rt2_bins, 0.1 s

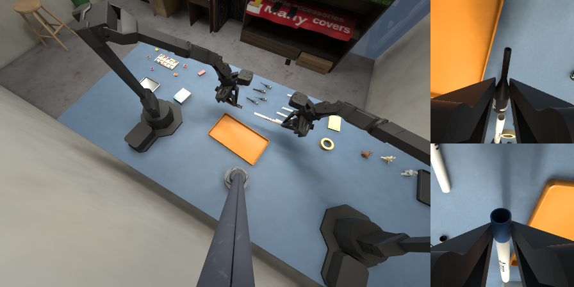R 302 -53 96, -5 48 -87, -99 -12 -1, 13. L 272 175 107, 4 -50 -86, 99 14 -4, 11. Camera -113 30 642, 30 20 -93, 54 -84 0

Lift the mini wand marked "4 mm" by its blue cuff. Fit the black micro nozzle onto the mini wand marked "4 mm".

0 124 130 129 128 128 128 220 127 129 129 128 128 127 230
